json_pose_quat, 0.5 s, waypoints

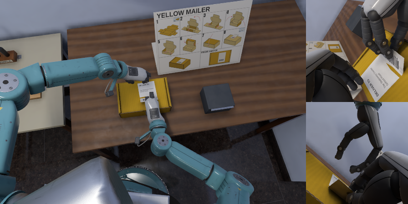R 477 -57 878, 61 15 -78, 76 17 63, 0, tips 15 41 123, 21 52 125, 4 53 124. L 549 -3 906, 19 4 -98, -23 97 -1, 32, tips 15 -23 124, 21 -71 126, 5 -70 125. Base. Camera 164 -92 1736, 34 2 -94, 9 -100 1
{"right": {"position": [0.477, -0.057, 0.878], "rotation": [0.207, 0.587, 0.737, 0.263], "gripper": 0.000, "thumb": [0.015, 0.041, 0.123], "index": [0.021, 0.052, 0.125], "middle": [0.004, 0.053, 0.124]}, "left": {"position": [0.549, -0.003, 0.906], "rotation": [0.096, -0.117, 0.988, 0.008], "gripper": 0.032, "thumb": [0.015, -0.023, 0.124], "index": [0.021, -0.071, 0.126], "middle": [0.005, -0.070, 0.125]}, "base": [0.000, 0.000, 0.000]}

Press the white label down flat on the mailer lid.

{"right": {"position": [0.475, -0.057, 0.878], "rotation": [0.204, 0.587, 0.740, 0.258], "thumb": [0.016, 0.051, 0.120], "index": [0.020, 0.043, 0.122], "middle": [0.004, 0.051, 0.123]}, "left": {"position": [0.558, -0.038, 0.868], "rotation": [0.103, -0.117, 0.988, 0.008], "gripper": 0.031, "index": [0.021, -0.070, 0.126], "middle": [0.005, -0.069, 0.125]}}
